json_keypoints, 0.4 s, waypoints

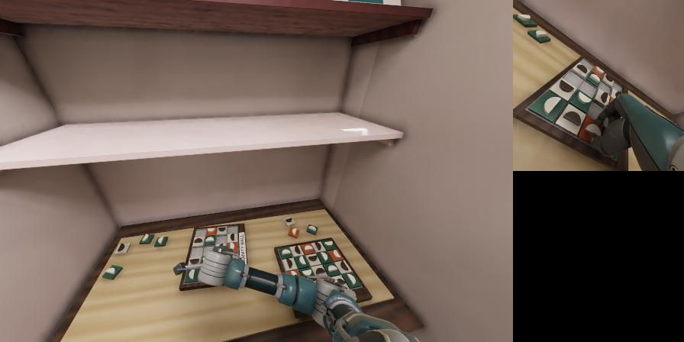R 513 -170 54, 4 1 -100, 86 -52 3, 7, tips 16 30 124, 16 60 125, 7 45 63, -10 43 56, -22 42 51. Base. Camera 126 -58 693, 70 -52 -49, -60 -80 0
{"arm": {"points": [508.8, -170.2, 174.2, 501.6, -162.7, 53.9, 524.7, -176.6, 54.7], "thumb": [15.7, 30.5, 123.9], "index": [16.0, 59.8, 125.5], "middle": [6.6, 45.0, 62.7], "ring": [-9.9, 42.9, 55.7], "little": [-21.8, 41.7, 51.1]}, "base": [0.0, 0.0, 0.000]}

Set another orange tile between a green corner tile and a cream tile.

{"arm": {"points": [509.0, -171.7, 185.1, 499.2, -162.9, 64.8, 527.1, -179.6, 65.6], "thumb": [15.6, 25.8, 123.9], "index": [15.5, 65.5, 125.6], "middle": [6.6, 44.9, 63.4], "ring": [-10.0, 43.2, 55.6], "little": [-21.2, 40.7, 51.7]}, "base": [0.0, 0.7, 0.000]}
